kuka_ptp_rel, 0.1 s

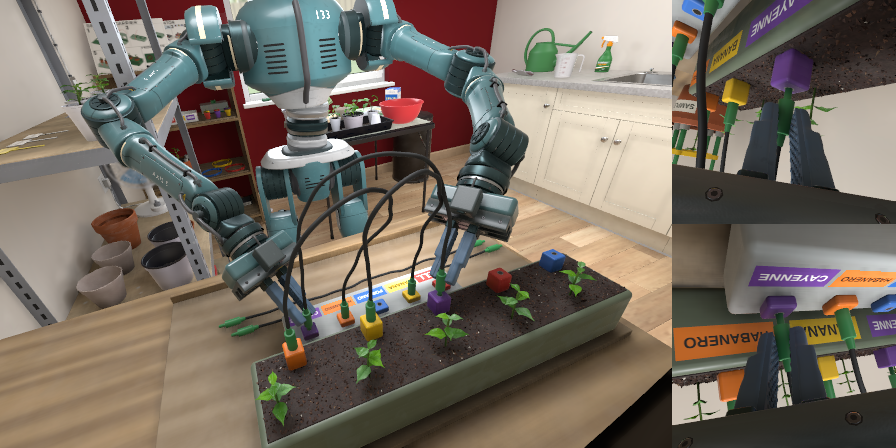R joints 68 35 -95 74 63 -19 18, 639 -126 91, 61 46 -64, -59 81 2, 11. L joints 71 22 -83 50 110 -36 -46, 690 74 151, 45 -62 -64, 81 58 1, 11. Torso joints 508. Base. Camera 984 -129 440, -84 17 -51, 24 97 -9

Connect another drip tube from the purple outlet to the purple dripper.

R: PTP_REL {A1 0.17, A2 -1.15, A3 -1.09, A4 -1.91, A5 2.38, A6 0.13, A7 -1.92}
R: GRIP(0.0)
L: PTP_REL {A1 -0.26, A2 -1.15, A3 0.05, A4 -2.17, A5 0.06, A6 -0.87, A7 -0.75}
L: GRIP(0.0)
